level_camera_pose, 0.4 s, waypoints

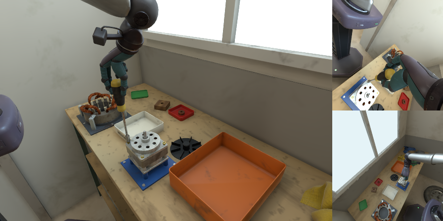R -156 228 511, 1 100 -1, -83 1 55, 24, tips 15 25 124, 24 64 125, 6 64 125, -10 43 56, -22 42 51. Base. Camera 1360, -3 51 86, 100 5 0
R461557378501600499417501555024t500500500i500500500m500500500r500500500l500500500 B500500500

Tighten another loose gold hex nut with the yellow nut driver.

R461558378501600499417501555009t502516496i499493498m500491496l501499501
